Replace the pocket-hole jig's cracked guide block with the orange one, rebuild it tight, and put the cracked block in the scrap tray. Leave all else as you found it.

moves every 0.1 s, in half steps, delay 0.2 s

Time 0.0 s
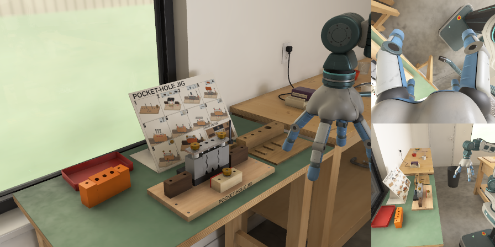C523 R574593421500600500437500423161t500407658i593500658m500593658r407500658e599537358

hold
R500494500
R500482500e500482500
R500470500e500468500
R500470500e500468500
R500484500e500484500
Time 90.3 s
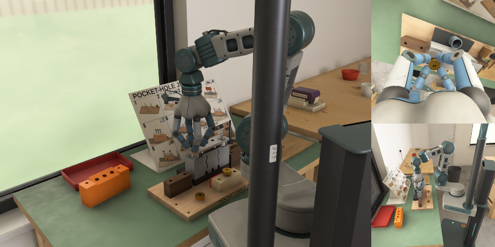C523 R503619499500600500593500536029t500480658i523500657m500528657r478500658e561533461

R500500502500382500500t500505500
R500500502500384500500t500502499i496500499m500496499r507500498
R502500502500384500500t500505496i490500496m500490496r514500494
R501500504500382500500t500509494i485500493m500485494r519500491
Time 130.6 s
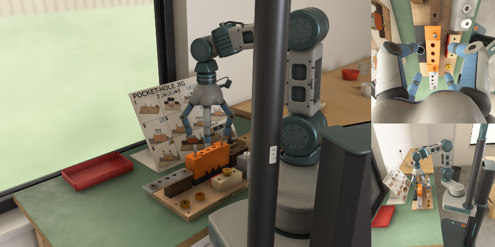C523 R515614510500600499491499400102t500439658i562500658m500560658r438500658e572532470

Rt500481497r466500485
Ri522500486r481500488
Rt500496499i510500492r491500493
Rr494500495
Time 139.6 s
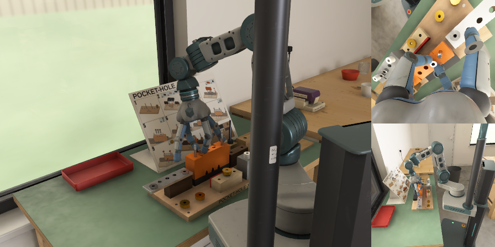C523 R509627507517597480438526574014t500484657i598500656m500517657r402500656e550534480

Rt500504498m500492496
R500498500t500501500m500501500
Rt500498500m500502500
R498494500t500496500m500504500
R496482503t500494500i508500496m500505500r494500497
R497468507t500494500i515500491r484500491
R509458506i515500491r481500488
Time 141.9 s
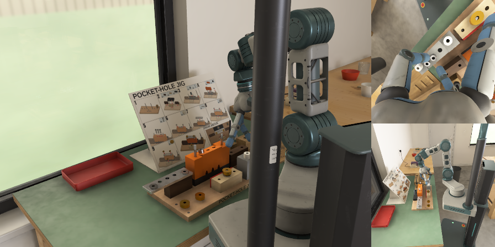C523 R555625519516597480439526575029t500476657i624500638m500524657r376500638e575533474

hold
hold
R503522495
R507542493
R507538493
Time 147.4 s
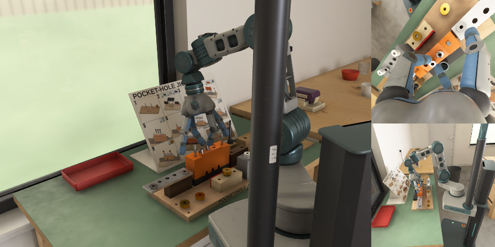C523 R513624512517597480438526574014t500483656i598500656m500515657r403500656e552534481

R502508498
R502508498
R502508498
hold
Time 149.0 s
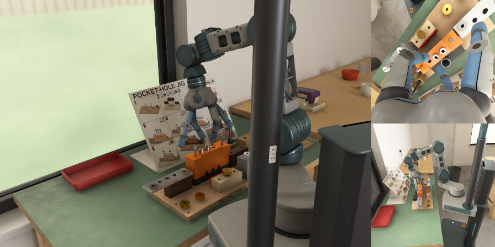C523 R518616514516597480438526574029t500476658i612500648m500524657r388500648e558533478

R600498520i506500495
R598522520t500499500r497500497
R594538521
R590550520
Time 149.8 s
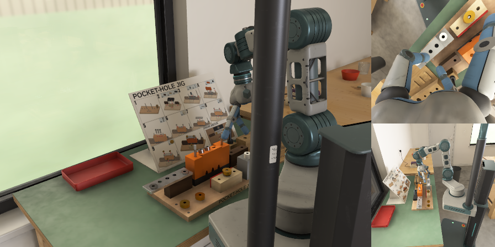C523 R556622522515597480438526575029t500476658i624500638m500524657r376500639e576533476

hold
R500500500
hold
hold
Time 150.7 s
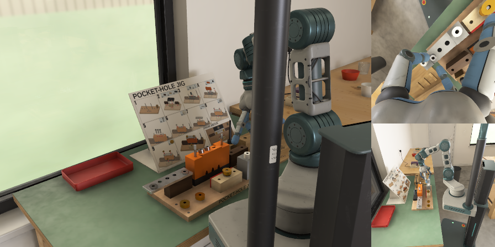C523 R561627523516597480439525575029t500476658i624500638m500524657r376500639e576533476

R503522495
R502510498
hold
hold
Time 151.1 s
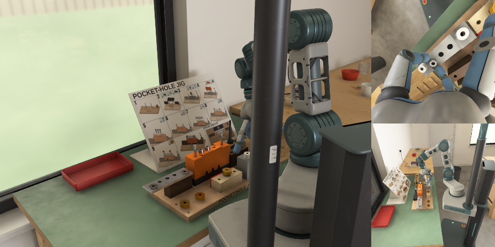C523 R562633522517597480438526574029t500476658i624500638m500524657r376500639e576533478

R500500500
Rt500506500m500495500
hold
Rt500506500m500495500
Rt500499500m500495500
Rm500495500
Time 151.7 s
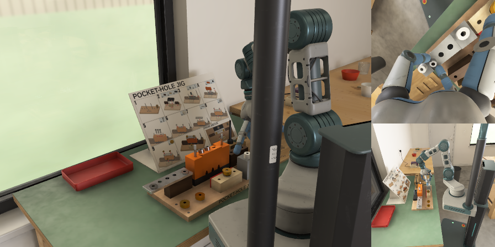C523 R562633522517597480438526574021t500481658i624500638m500520657r376500639e576533478

Rm500495500
Rt500502499m500498499
Rt500506497i498500502m500494496r501500501
Rt500510496i494500505m500488493r504500504
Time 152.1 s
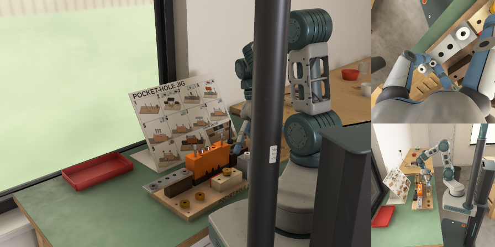C523 R562633522517597480438526574018t500479658i624500638m500516658r376500639e576533478

Rt500511496i493500506m500485492r507500506
R500496500t500509496i493500505r507500506
R496484503i493500505r507500506
R493468507i493500505r507500505
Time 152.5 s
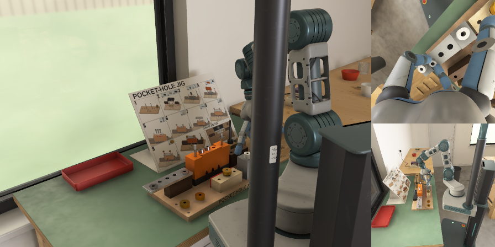C523 R562633522517597480438526574014t500482657i618500643m500515657r382500643e576533478

R492458510i493500505r506500505
R489454508i493500505r505500504
R476456503i493500504r506500504
R458458494i493500504r502500502
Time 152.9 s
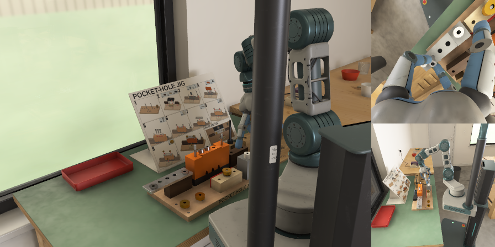C523 R560625524517597480438526574014t500482657i610500649m500515657r389500649e576533476

R436460485i492500504
R420464478
R409468474i494500503e474502503
R405470475
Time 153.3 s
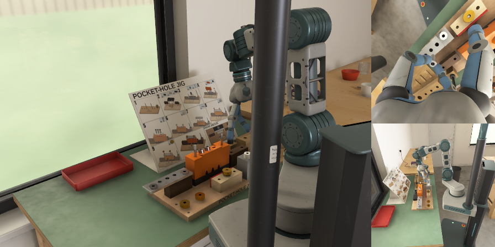C523 R548616521517597481438526574014t500482657i601500654m500515657r391500650e572532474

R406478479
R407486487
R418504499
R437520509
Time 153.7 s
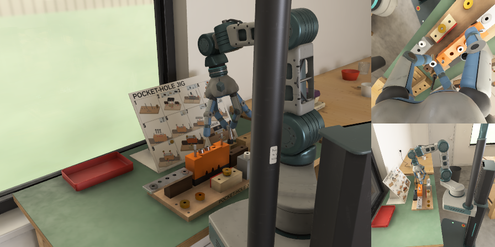C523 R527611516517597481438526574014t500482657i598500655m500515657r391500650e563533477

R461530510
R481532506
R496522501
hold
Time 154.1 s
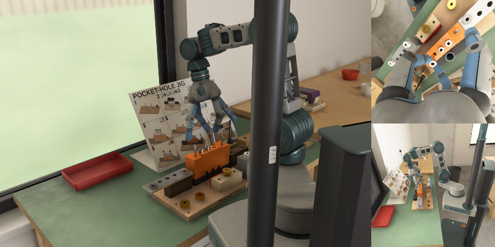C523 R518616518517596480438526574014t500482657i598500655m500515657r391500650e555534481

hold
hold
R500500500
R498502500500500502500
R500506500
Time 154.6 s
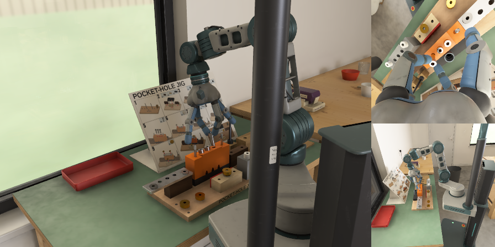C523 R518618518517597480438526574014t500482657i598500655m500515657r391500650e555534481

R502508498
R502510498
R502510498
R502510498
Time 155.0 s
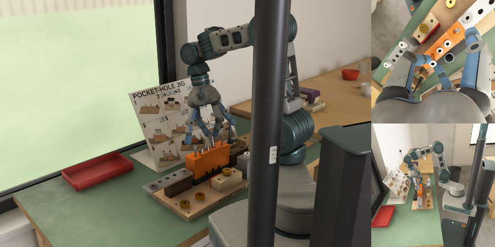C523 R518619518516597480438525574014t500482657i598500655m500515657r391500650e555534481

R502510498
R502510498
R502510500
R502510500
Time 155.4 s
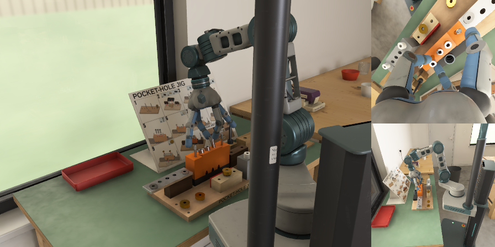C523 R518621517516597480438526574014t500483656i598500655m500515657r391500650e555534481

R502510498
R502512498
R502512498
R502510498
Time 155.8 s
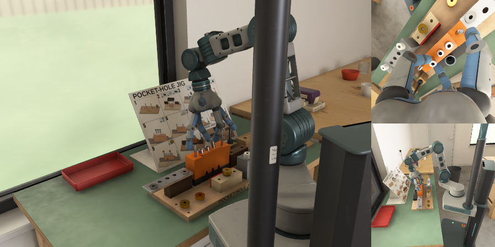C523 R519623517516597480438526574014t500483656i598500655m500515657r391500650e555534482

R502510498
R502510498
R502510498
R502508500
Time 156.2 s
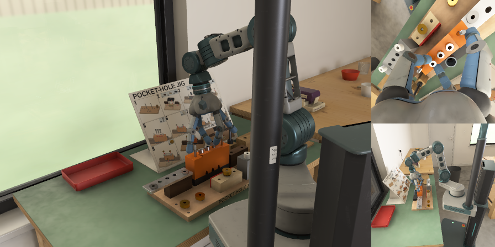C523 R519626516516597480438526574014t500482656i598500655m500515657r391500650e555534482

hold
R500500500
hold
hold
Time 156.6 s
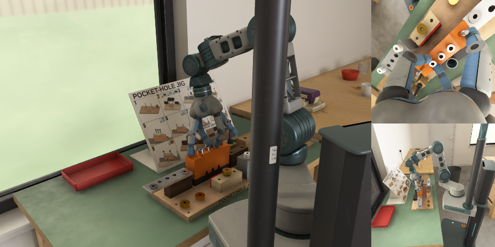C523 R519627516516597480438525574014t500482656i598500655m500515657r391500650e555534482

Rt500504498m500493496
R500498500t500499500m500500499
R498496500t500498500m500502500
R498494500t500496500m500504500
R497482505t500492500i508500496m500510500r496500497
R497468507i517500491r493500495
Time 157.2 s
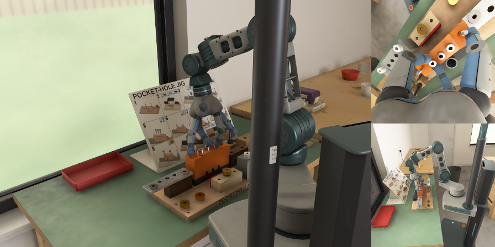C523 R519626516516597480438525574021t500479657i598500655m500518657r391500650e555534482

R512462510502504502500t500496501i518500489
R533462510507508503500i516500489r494500495
R564466511509510504500r494500495
R586474513511512506500i506500495r494500495
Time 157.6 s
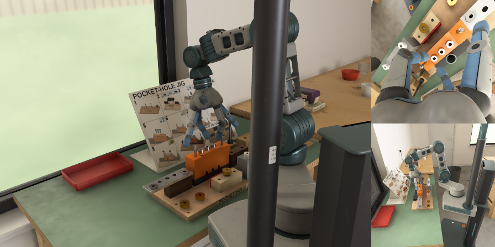C523 R522619518514597482440523576034t500473657i616500645m500526657r385500646e559533479

R601488514512514508500i505500495r494500495
R605502513512514508500i504500496r495500495
R605514513511514506500
R603522513511514506500
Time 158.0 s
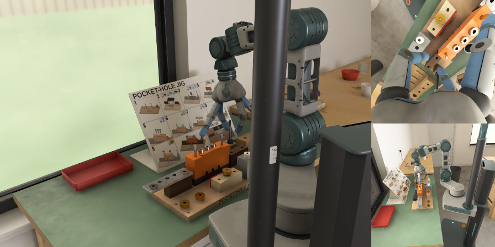C523 R542616521507599490446513583034t500474658i622500640m500527657r378500640e574532469

R601526514511514506500
R594528511511514506500
R575524509509510504500
R550516506507506503500e524498489
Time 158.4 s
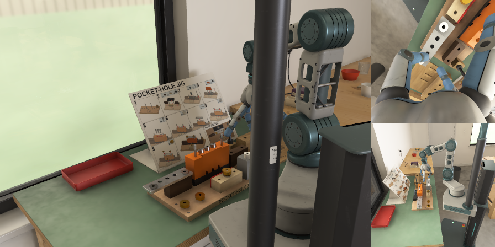C523 R563622524502600497455503589034t500474658i624500638m500527657r376500638e583532461

R526508505502504502500e515498495
hold
hold
hold
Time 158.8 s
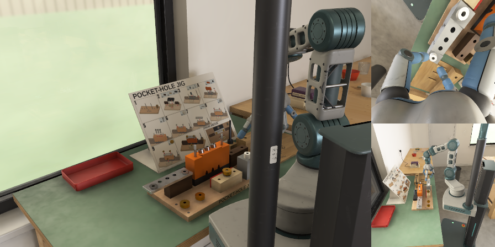C523 R570624525500600500458500591034t500474658i624500638m500527657r376500638e586532460

hold
hold
R500500500
hold
hold
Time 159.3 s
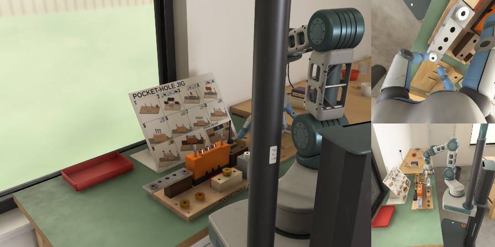C523 R570624525500600499458501591034t500474658i624500638m500527657r376500638e586532460

R500524500502500500500
R502548500
R502544498
R500526498
R500510498
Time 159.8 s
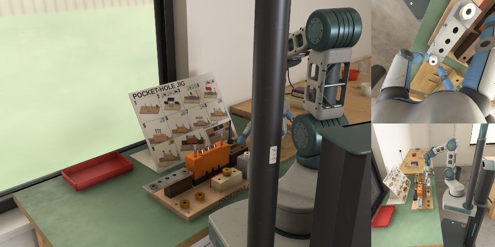C523 R570631525500600500458500591034t500474658i624500638m500527657r376500638e586532463

hold
hold
R500500500t500505500m500496501
hold
Rt500506500m500496500
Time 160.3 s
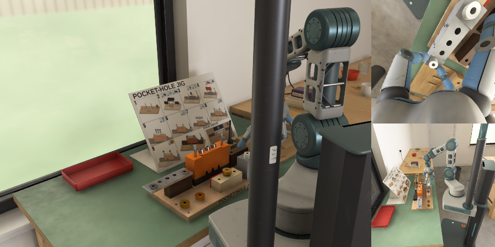C523 R570632524500600500458500591034t500474658i624500638m500527657r376500638e585532463

Rt500506500m500494500
Rt500505500m500494500
Rt500506500
Rt500504500
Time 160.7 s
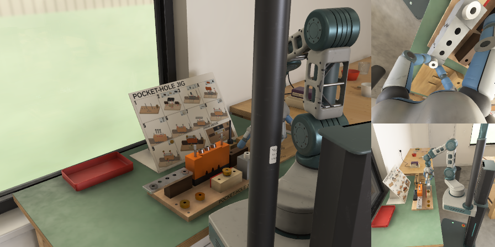C523 R570633525500600500458500591021t500481658i624500638m500521658r376500638e585532463

Rt500504498i499500501m500494497
Rt500507495i496500504m500487493r503500503
Rt500509494i493500506m500483491r507500506
R500498500r507500506
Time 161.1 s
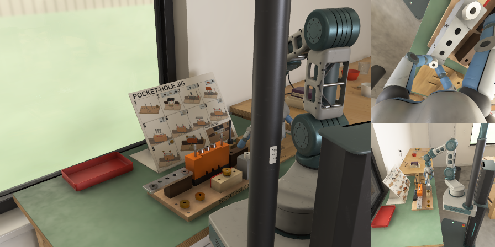C523 R570632525500600500458500591017t500484658i623500638m500520658r376500638e585532463

R500490500t500510495i493500505r507500506
R496480501i493500505r507500505
R479468496i493500505r507500505
R456460493t500509496i493500505r507500505
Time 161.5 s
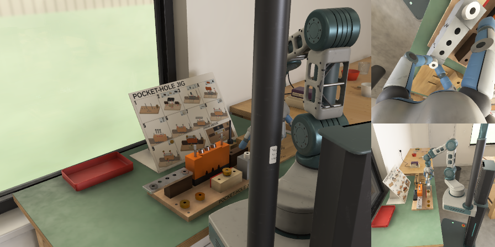C523 R570631525500600500458500591015t500484657i616500645m500518657r384500645e586532462

R425458491i493500505r507500505
R401462488i493500504r507500504
R391466486i493500504r503500502
R393466485
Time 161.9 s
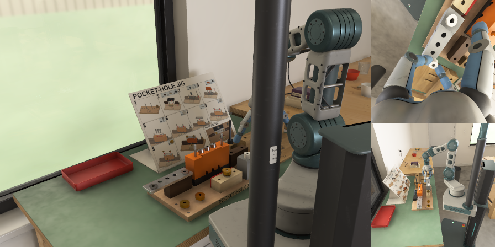C523 R558623523500600501458500591015t500484657i607500651m500518657r392500651e583532460

R397466485i494500503r502500501
R405470487498500502500r501500500
R429486490
R458502494i497500501m500484492r502500501
